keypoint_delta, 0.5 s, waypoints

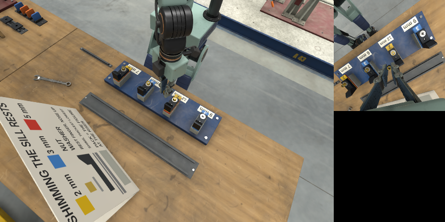R 37 549 374, -1 100 0, 62 1 -78, 12. Base. Camera 689, 7 88 47, 100 -8 0

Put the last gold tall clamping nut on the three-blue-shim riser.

R624510444496500485506499512 B500500500
